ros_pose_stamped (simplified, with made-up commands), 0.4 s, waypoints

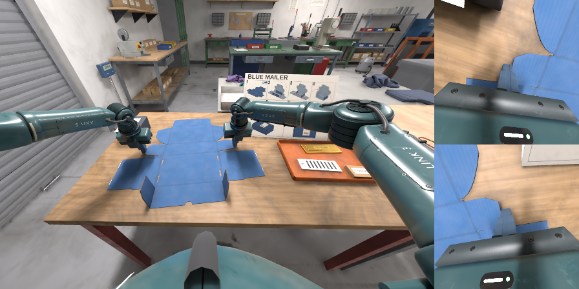R 623 -123 17, 24 0 -97, 2 -100 1, 0. L 609 282 16, 23 1 -97, 3 -100 -1, 0. Base. Head -4 40. Camera 114 -6 447, 76 -5 -64, -7 -100 0
right_pose: {position: {x: 0.6233, y: -0.1227, z: 0.0173}, orientation: {x: 0.993, y: 0.011, z: 0.121, w: 0.002}}
right_gripper: {position: 0.0000}
left_pose: {position: {x: 0.6090, y: 0.2824, z: 0.0160}, orientation: {x: -0.993, y: -0.012, z: -0.118, w: 0.006}}
left_gripper: {position: 0.0000}
base: {forward: 0.0000, left: 0.0000, turn_left: 0.000}
head: {pan: -0.069, tilt: 0.698}

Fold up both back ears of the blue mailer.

right_pose: {position: {x: 0.6232, y: -0.1100, z: 0.0432}, orientation: {x: 0.987, y: 0.025, z: 0.118, w: -0.102}}
left_pose: {position: {x: 0.6091, y: 0.2693, z: 0.0418}, orientation: {x: -0.988, y: 0.002, z: -0.121, w: -0.100}}
base: {forward: 0.0000, left: 0.0001, turn_left: 0.000}
